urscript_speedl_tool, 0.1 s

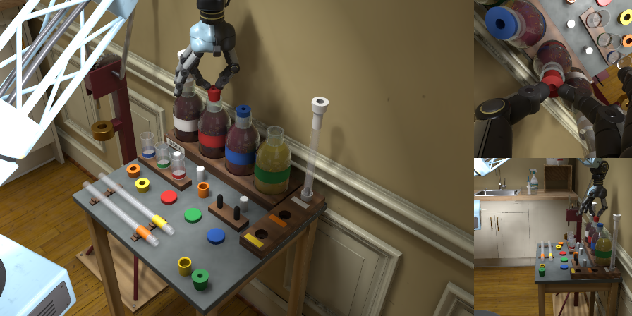R -52 677 1142, 0 100 0, -99 0 -10, 10, tips 0 -17 175, 30 95 176, 0 17 177, -30 95 176. Camera 935, 1 63 77, 100 -1 0

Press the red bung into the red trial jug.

speedl(in_tool([0.003, 0.004, 0.026, 0.00, 0.00, 0.00]), a=5)
rq_move(255)
set_thumb([0.000, 0.000, 0.000])
set_index([0.000, 0.000, 0.000])
set_middle([0.000, 0.000, 0.000])
set_ring([0.000, 0.000, 0.000])
